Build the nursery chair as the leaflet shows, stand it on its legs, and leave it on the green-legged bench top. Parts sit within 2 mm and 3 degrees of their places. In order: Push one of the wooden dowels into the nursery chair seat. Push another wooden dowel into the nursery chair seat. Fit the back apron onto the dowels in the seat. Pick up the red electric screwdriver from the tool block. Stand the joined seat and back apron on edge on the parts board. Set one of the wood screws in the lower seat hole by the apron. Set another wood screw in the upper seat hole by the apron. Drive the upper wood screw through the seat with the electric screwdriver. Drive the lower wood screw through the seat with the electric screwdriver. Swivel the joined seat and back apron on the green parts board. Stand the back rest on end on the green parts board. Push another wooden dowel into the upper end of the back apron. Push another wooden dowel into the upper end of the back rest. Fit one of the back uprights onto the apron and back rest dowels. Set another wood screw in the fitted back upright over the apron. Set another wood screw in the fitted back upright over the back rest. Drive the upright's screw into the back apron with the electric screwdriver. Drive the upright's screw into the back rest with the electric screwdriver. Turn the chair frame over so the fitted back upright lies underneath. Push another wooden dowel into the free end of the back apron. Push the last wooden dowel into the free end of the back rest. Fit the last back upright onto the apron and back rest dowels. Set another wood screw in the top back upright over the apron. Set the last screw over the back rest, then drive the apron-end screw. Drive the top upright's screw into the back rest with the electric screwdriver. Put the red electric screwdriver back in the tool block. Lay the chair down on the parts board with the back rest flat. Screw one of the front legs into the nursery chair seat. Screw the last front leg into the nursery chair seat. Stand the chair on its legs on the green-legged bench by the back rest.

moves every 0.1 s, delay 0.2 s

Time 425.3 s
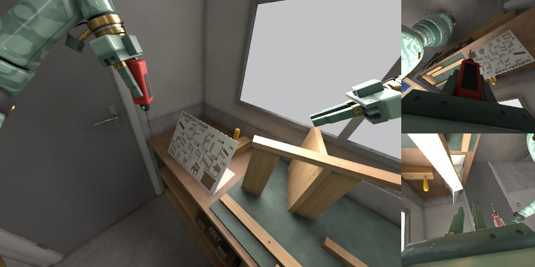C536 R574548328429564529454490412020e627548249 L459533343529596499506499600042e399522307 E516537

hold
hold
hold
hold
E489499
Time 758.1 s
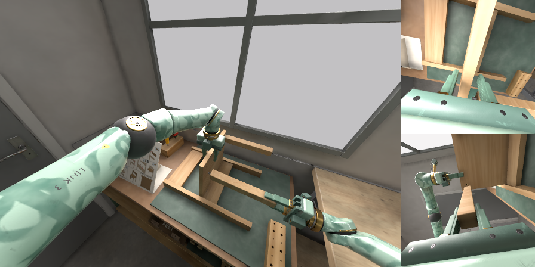C536 R555619313411500546504600506032e628581231 L509617361500600500589500454044e464545308 E503536

L500499499500500500460
L500499500500500500460
L500499500500500500465
hold
hold
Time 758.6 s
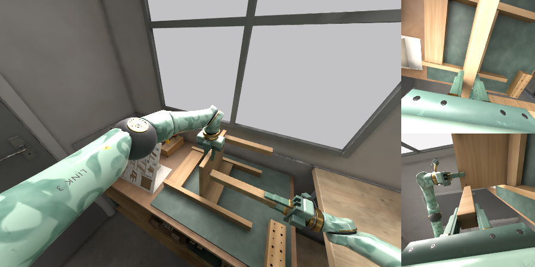C536 R555619313411500546504600506032e628581231 L509617361500600500589500455019e464545307 E503536

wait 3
Re502495504
Re505489509
Re506486512
R500499500e505487513
Re505487513
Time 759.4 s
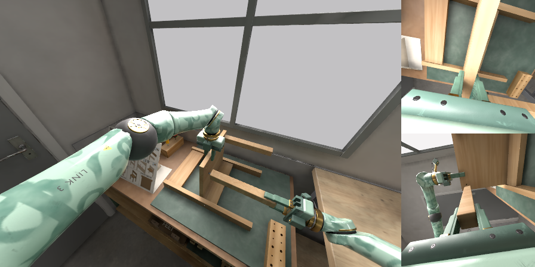C536 R555620313411500546504600506032e629579233 L509617362500600500589500455020e464545307 E503536

Re504488512
Re503488512
R500498500e502488512
Re502489512
Re501490512
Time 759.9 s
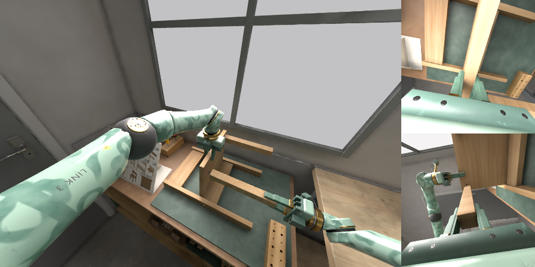C536 R555619313411500546504600506032e632572240 L509617361500600500589500455020e464545307 E503536

R500499500501500501500e501490512
Re500493509
hold
hold
hold
